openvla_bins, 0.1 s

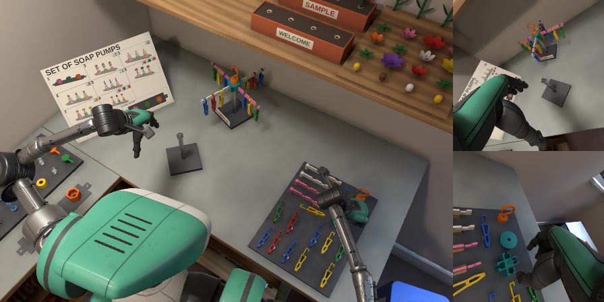R 385 215 1196, 1 59 81, 98 -15 10, 29, tips 15 16 125, 15 78 125, 6 44 74, -10 40 66, -21 39 59. L -237 -36 1103, 0 58 82, -35 77 -54, 96, tips 15 12 123, 21 -106 124, 4 -106 125, -13 -107 122, -28 -104 102. Base. Camera 1181, 0 -58 -82

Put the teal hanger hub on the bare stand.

125 128 135 129 126 128 78 128 128 128 128 128 128 128 128 128 128 128 128 128 128 128 128 128 128 128 128 128 255 128 128 128 128 128 128 128 128 128 128 128 128 128 128 128 128 128 128
